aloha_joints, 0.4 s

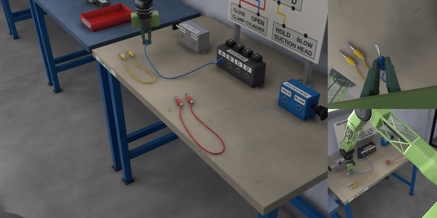R joints -9 57 94 1 29 -57, 915 136 55, 0 0 -100, 91 -42 0, 14. Torso joints 795. Base. Camera 179 -1289 853, 40 71 -58, 85 -52 -5
[-0.156, 0.988, 1.646, 0.010, 0.509, -0.994, 0.13, 0.795, 0.000, 0.000, 0.000]

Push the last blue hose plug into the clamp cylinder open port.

[-0.092, 1.029, 1.503, 0.010, 0.610, -0.378, 0.00, 0.795, 0.000, 0.000, 0.000]
